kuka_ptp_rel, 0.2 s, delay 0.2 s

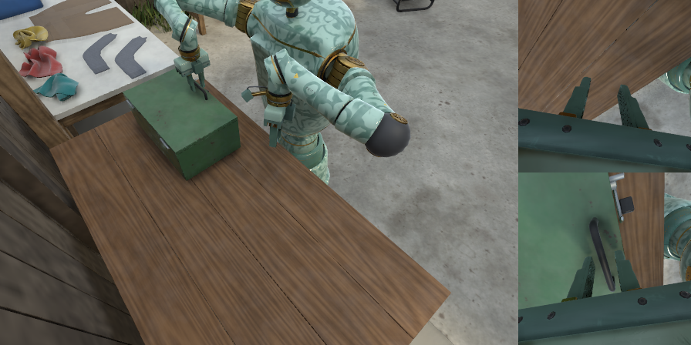R joints 119 50 -95 131 -110 109 135, 380 -182 197, 0 0 -100, -100 -1 0, 30. L joints 124 58 -87 141 149 -124 71, 348 230 240, 14 10 -98, -81 -56 -17, 40. Torso joints 257. Base. Camera 730 670 863, -35 -48 -81, -79 61 -2

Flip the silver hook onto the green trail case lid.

R: PTP_REL {A1 3.53, A2 0.49, A3 1.89, A4 -0.96, A5 2.78, A6 3.59, A7 -2.67}
